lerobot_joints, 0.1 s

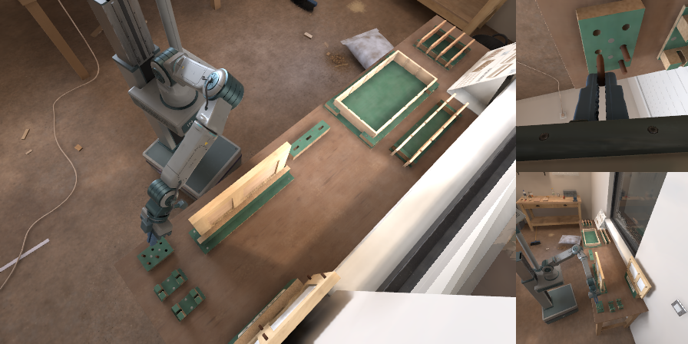R joints 6 60 -65 101 -110 -27 3, 419 -523 80, 4 -60 -80, 97 -16 17, 7. Torso joints 472. Base. Camera 755 -457 1041, -19 34 -92, 81 59 5
{"j1.pos": 5.8, "j2.pos": 59.5, "j3.pos": -65.0, "j4.pos": 100.8, "j5.pos": -109.6, "j6.pos": -27.0, "j7.pos": 3.1, "grip.pos": 6, "t1.pos": 471.7, "forward.pos": 0.0, "left.pos": 0.0, "turn_left.pos": 0.0}

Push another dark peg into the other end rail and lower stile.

{"j1.pos": 6.1, "j2.pos": 57.9, "j3.pos": -65.1, "j4.pos": 101.8, "j5.pos": -108.6, "j6.pos": -31.7, "j7.pos": 9.4, "grip.pos": 0, "t1.pos": 471.7, "forward.pos": 0.0, "left.pos": 0.0, "turn_left.pos": 0.0}
